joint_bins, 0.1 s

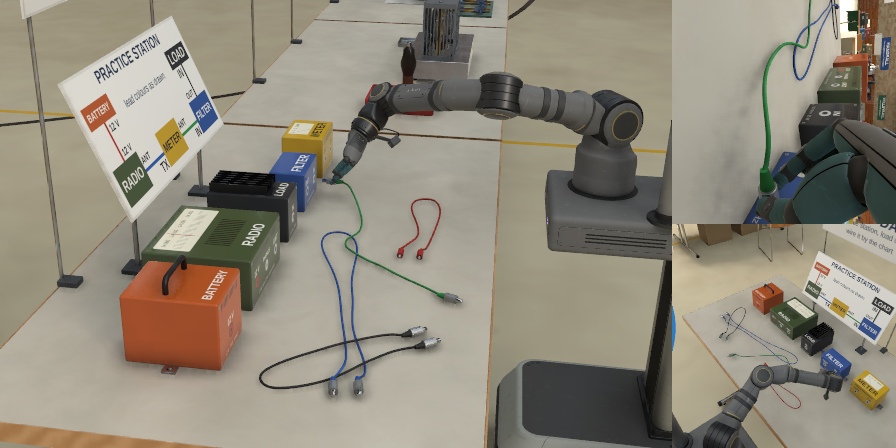R joints 152 -73 113 74 -63 -81 27, 652 31 44, 58 0 -81, 0 100 0, 3, tips 14 28 104, 13 50 105, 5 38 53. Torso joints 438. Base. Camera 298 1995 821, 16 -90 -41, -98 -18 1

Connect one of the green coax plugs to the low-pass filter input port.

128 128 128 128 128 128 128 0 128 128 128 128 128 128 128 128 128 128 128 128 128
